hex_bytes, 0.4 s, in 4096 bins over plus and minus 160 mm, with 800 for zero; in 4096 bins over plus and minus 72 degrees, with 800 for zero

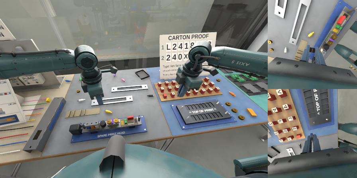R 228 373 344, 1 100 0, 14 0 -99, 7. L -152 371 300, -1 100 0, 35 0 -94, 19. Base. Head -8 45. Camera 1304, 0 71 71, 100 0 0

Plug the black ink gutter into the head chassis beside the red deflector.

800800800800800800FFFC74B467EE8058008D7FFF800800800800800
